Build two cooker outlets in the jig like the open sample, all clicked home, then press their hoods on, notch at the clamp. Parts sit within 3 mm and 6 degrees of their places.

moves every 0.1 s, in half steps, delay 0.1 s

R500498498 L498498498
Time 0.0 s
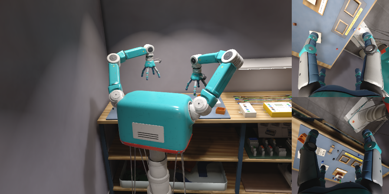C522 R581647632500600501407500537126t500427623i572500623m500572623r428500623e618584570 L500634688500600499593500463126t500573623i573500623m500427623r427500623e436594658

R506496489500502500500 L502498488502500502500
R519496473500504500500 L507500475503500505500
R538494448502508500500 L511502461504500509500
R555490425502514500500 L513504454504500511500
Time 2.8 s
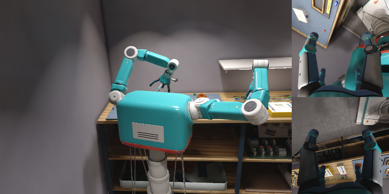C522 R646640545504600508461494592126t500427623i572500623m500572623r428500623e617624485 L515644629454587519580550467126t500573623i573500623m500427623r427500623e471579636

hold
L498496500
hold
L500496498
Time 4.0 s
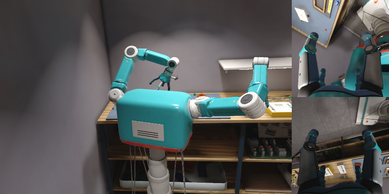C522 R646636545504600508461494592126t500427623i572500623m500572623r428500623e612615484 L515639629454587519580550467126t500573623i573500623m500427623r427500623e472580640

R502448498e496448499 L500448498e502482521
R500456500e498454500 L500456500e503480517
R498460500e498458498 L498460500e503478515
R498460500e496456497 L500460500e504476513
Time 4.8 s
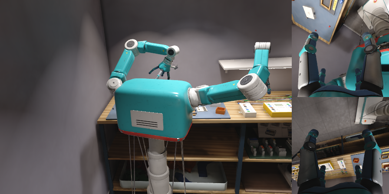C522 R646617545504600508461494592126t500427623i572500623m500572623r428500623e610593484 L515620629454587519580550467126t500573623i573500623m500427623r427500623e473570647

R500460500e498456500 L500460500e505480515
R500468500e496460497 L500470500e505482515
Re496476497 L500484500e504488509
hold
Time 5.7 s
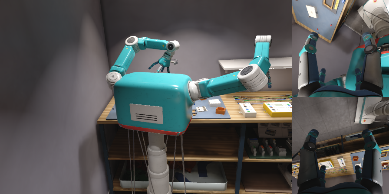C522 R646610545504600508461494592126t500427623i572500623m500572623r428500623e609583483 L515613629453587519580550467126t500573623i573500623m500427623r427500623e474565651

B500500507
B501500514
B501500522
B501501529
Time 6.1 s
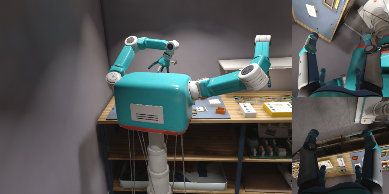C522 R647609548504600508459494591126t500427623i572500623m500572623r428500623e611583485 L514613630453587518581550469126t500573623i573500623m500427623r427500623e473565650

R500496500 L498498498 B502501534
B502502539
R499498504 B502502546
B502503551
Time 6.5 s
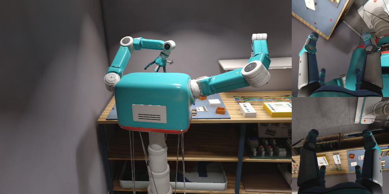C522 R648609564503600508450494586126t500427623i572500623m500572623r428500623e618583496 L507613631452587513584550477126t500573623i573500623m500427623r427500623e466565648

R500498500 B503504555
B503505560
L497498504 B503506565
B503507568
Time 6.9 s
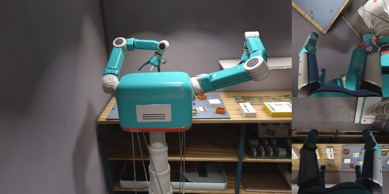C522 R647609589501600509436494576126t500427623i572500623m500572623r428500623e628583516 L496613632450587504586550492126t500573623i573500623m500427623r427500623e454565642

R500498500 B504508570
B504510572
B504511575
B504512578
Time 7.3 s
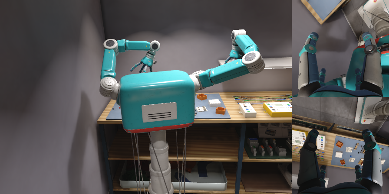C522 R639609621499600509421494561126t500427623i572500623m500572623r428500623e637583546 L483613630450587494586550511126t500573623i573500623m500427623r427500623e439565631

B504513579
B505515579
L498498498 B506517581
B507518582
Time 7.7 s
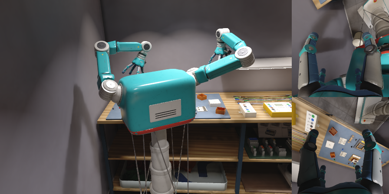C522 R622609654497600508408494540126t500427623i572500623m500572623r428500623e639583580 L469613625453587482581550531126t500573623i573500623m500427623r427500623e426565615

B507519581
B508520578
B508522574
B507523570
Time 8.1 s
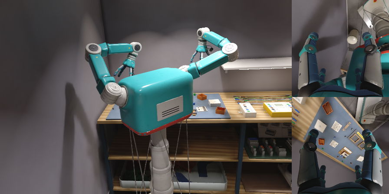C522 R595609685495600507401494514126t500427623i572500623m500572623r428500623e631583617 L455613616460587470569550552126t500573623i573500623m500427623r427500623e416565595

B506524567
B506526566
B506528561
B505529556
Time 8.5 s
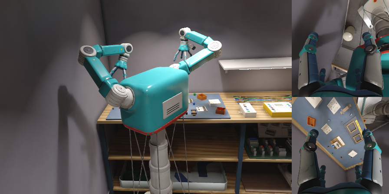C522 R564609706494600506401494490126t500427623i572500623m500572623r428500623e614583649 L444613606468587461555550567126t500573623i573500623m500427623r427500623e411565576

R500498498 B504530551
B503532547
B502534542
L498498500 B502535538
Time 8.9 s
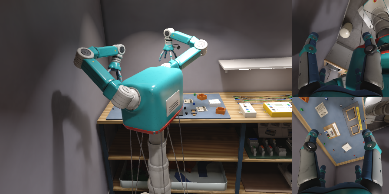C522 R536609718493600505404494471126t500427623i572500623m500572623r428500623e595583673 L437613597476587456542550576126t500573623i573500623m500427623r427500623e411565561

B501536537
R500498500 B500537528
B500538524
B499539521
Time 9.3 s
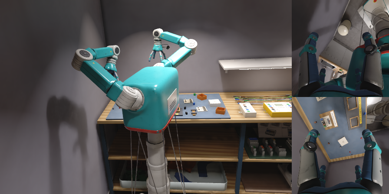C522 R515609723492600504409494459126t500427623i572500623m500572623r428500623e579583686 L433613590482587453531550581126t500573623i573500623m500427623r427500623e412565550

B498540513
B497540512
B497540511
B496541507
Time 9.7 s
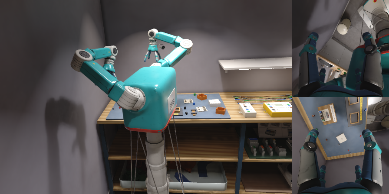C522 R507609724492600503411494455126t500427623i572500623m500572623r428500623e572583691 L431613587484587452528550582126t500573623i573500623m500427623r427500623e413565546

B491541508
B481541518
B468538547
B457537567
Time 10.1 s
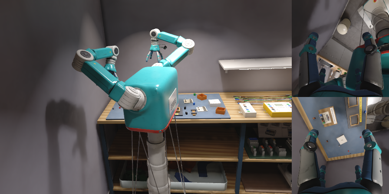C522 R512609723492600503411494456126t500427623i572500623m500572623r428500623e576583689 L435613587484587452528550582126t500573623i573500623m500427623r427500623e415565546

R502498498 L505496497 B448536580
R498498500 B442535589
B436534597
L502498500500498500500 B432533600
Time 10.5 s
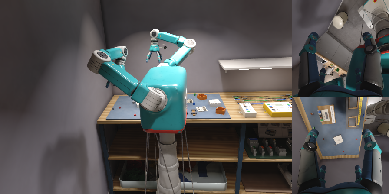C522 R509609718492600502419494442126t500427623i572500623m500572623r428500623e578583695 L455613572492587451515550585126t500573623i573500623m500427623r427500623e438565530

R504498501 B432534599
L502498500 B434535597
B440535594
B448535588
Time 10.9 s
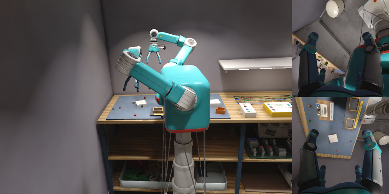C522 R508609711491600500431494427126t500427623i572500623m500572623r428500623e579583702 L484613557502587450497550587126t500573623i573500623m500427623r427500623e475565513

B458535579
B470535566
R498498500 B483535552
L494498501 B494535539
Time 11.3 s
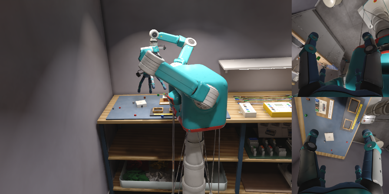C522 R508609706491600499441494419126t500427623i572500623m500572623r428500623e579583707 L503613550508587451486550586126t500573623i573500623m500427623r427500623e503565505

R496500501 L493498503500502500500 B495534528
L494500499 B488533511
R511496504 B476532505
R521494506 B466531504
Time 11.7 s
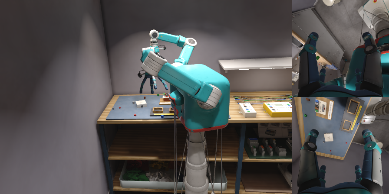C522 R512610706492600499441495419126t500427623i572500623m500572623r428500623e583583707 L506614550508587451487550586126t500573623i573500623m500427623r427500623e509565504

L512494502 B457529499
B450528493
B443527489
L504498501 B439526487
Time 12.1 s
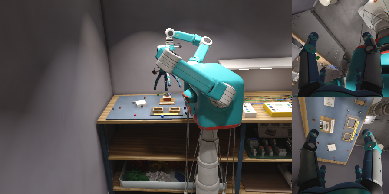C522 R544609713492600500435494424126t500427623i572500623m500572623r428500623e611583708 L527613557504587450494550586126t500573623i573500623m500427623r427500623e524565511

B437523486
B436521485
B437520484
B440519485
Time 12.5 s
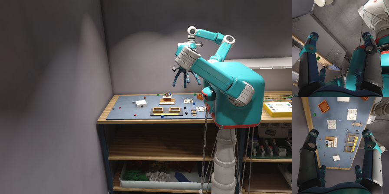C522 R588609717491600501428494431126t500427623i572500623m500572623r428500623e653583705 L555613565499587450502550587126t500573623i573500623m500427623r427500623e547565518

B445517488
R498498500 L498498500 B451516492
B460516496
B469515501
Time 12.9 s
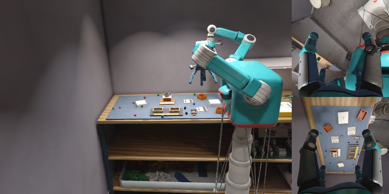C522 R626609718491600502422494438126t500427623i572500623m500572623r428500623e691583700 L579613569494587450510550586126t500573623i573500623m500427623r427500623e567565524

R494498501 B478515507
B488516513
hold
L490500500
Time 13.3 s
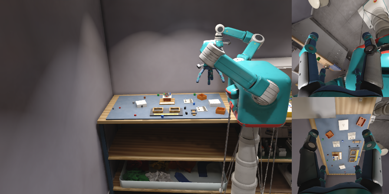C522 R636609718491600502421494439126t500427623i572500623m500572623r428500623e705583698 L588613569493587450511550586126t500573623i573500623m500427623r427500623e575565525

hold
hold
hold
hold
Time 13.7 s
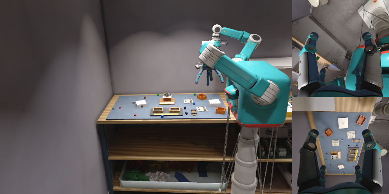C522 R633609717491600501422494437126t500427623i572500623m500572623r428500623e702583699 L587613568494587450510550586126t500573623i573500623m500427623r427500623e577565523

hold
hold
hold
hold
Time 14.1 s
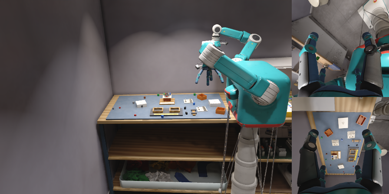C522 R632609717492600501422494437126t500427623i572500623m500572623r428500623e702583699 L586613568494587450510550586126t500573623i573500623m500427623r427500623e577565523

R494516491500492500500t500508500i492500500m500492500r508500500 B500500500
R479540480500482500500t500512500i488500500m500488500r512500500
R468566466500468498500t500511500i489500500m500489500r511500500
R461586456500454498500t500509499i490500499m500490499r510500499
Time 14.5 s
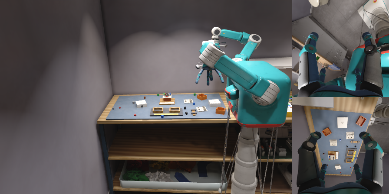C522 R629615715492600501428495430114t500436624i563500624m500563624r437500624e701583699 L586613568494587450510550586126t500573623i573500623m500427623r427500623e577565523

R457598449500438498500t500506500i490500500m500490500r510500500e474518530
R455602449500430498500t500505500i489500500m500489500r511500500e463516536
R455602449500422498500t500505500i489500500m500489500r511500500e452510538
R455602449500418498500t500506500i496500500m500496500r504500500e438502539
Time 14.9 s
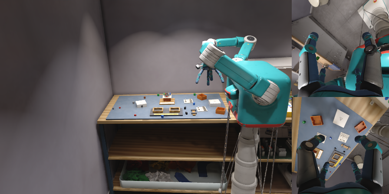C522 R619637704494600498468496405094t500444623i552500623m500552623r448500623e696586705 L586613568494587450510550586126t500573623i573500623m500427623r427500623e577565523

R455600449502416498500t500508500i496500500m500496500r504500500e421504542
R455602449502414498500t500501500
R455602449502416498500t500508500i480500497m500480497r520500497
R455602449502418498500t500500499i498500500m500498500r502500500
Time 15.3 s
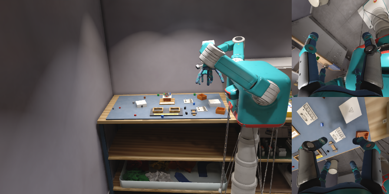C522 R609660693498600497531498405083t500450623i547500623m500547623r453500623e679587715 L586613568494587450510550586126t500573623i573500623m500427623r427500623e577565523

R455600447502422500500t500504500i502500500m500502500
R455598449504430501500
R458594452504442503500
R463586457502454502500r498500500e398554501
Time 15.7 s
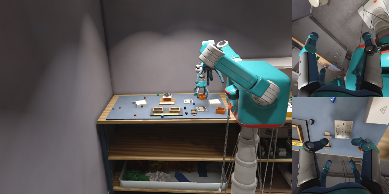C522 R599683682501600499577499436077t500454623i545500623m500545623r456500623e653595722 L586613568494587450510550586126t500573623i573500623m500427623r427500623e577565523

R471564468500468502500
R482538478500482500500
R494518491502492500500
R498504498
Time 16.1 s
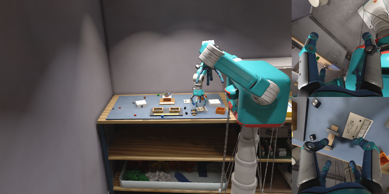C522 R593695676500600500589500454078t500455623i546500623m500546623r455500623e636604722 L586613568494587450510550586126t500573623i573500623m500427623r427500623e577565523

hold
hold
hold
hold
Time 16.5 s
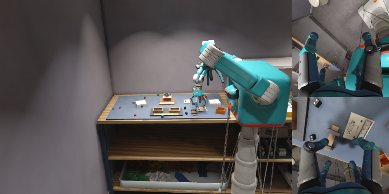C522 R593696676500600500589500454078t500455623i546500623m500546623r455500623e635605722 L586613568494587450510550586126t500573623i573500623m500427623r427500623e577565523

R502496500
hold
R502496500
hold
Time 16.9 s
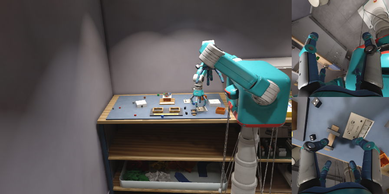C522 R593695676500600500589500454078t500455623i546500623m500546623r455500623e635605722 L586613568494587450510550586126t500573623i573500623m500427623r427500623e577565523

hold
B499500500
B492500500
B479500500
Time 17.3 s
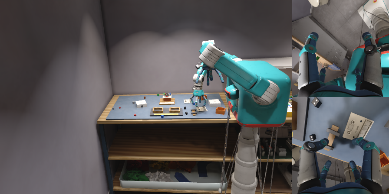C522 R593695676500600500589500454078t500455623i546500623m500546623r455500623e635605722 L586613568494587450510550586126t500573623i573500623m500427623r427500623e577565523

B466500501
B454499504
B446499504
B443499504
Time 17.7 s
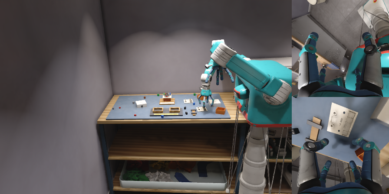C522 R610695674500600500589500454078t500455623i546500623m500546623r455500623e650605720 L603613566494587450510550586126t500573623i573500623m500427623r427500623e590565522

B444499503
B448499503
B456499502
B469499502
